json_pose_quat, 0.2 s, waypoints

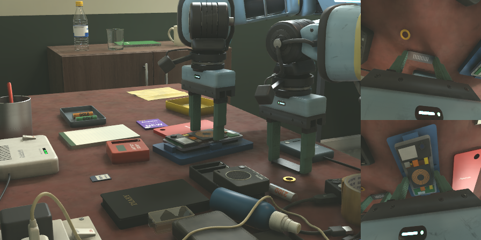R 557 18 41, 0 0 -100, 19 -98 0, 65. L 470 172 15, -2 0 -100, 19 -98 -1, 65. Camera 954 828 300, -37 -89 -26, -92 39 0
{"right": {"position": [0.557, 0.018, 0.041], "rotation": [0.002, 0.995, 0.096, 0.002], "gripper": 0.065}, "left": {"position": [0.470, 0.172, 0.015], "rotation": [0.002, -0.995, -0.096, 0.010], "gripper": 0.065}}

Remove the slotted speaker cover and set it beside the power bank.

{"right": {"rotation": [0.002, 0.995, 0.096, 0.001], "gripper": 0.047}, "left": {"position": [0.470, 0.172, 0.014], "gripper": 0.073}}
